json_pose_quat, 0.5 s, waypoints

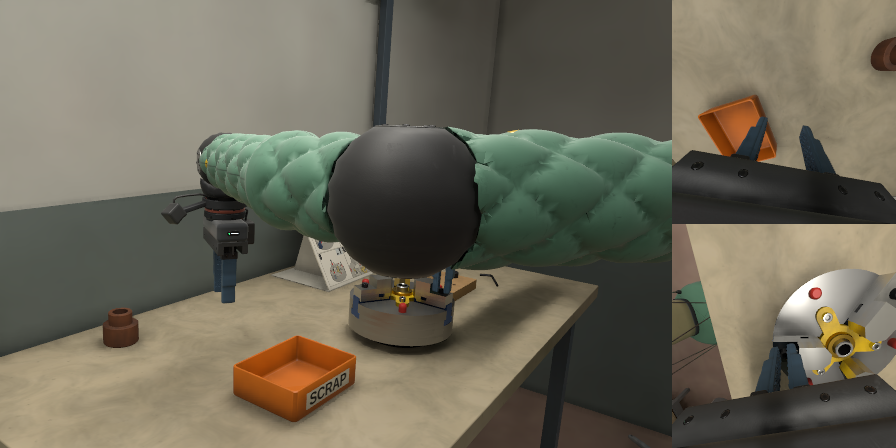R 630 98 124, 0 0 -100, 98 21 0, 11. L 850 451 151, 0 0 -100, 87 -50 0, 46. Base. Camera 208 1048 451, 57 -80 -21, -81 -59 5
{"right": {"position": [0.630, 0.098, 0.124], "rotation": [0.001, 0.630, 0.777, -0.001], "gripper": 0.011}, "left": {"position": [0.850, 0.451, 0.151], "rotation": [0.000, -0.866, -0.500, -0.003], "gripper": 0.046}, "base": [0.000, 0.000, 0.000]}

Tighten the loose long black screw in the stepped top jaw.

{"right": {"position": [0.629, 0.097, 0.124], "rotation": [0.001, 0.633, 0.774, -0.001], "gripper": 0.026}, "left": {"position": [0.850, 0.450, 0.152]}}
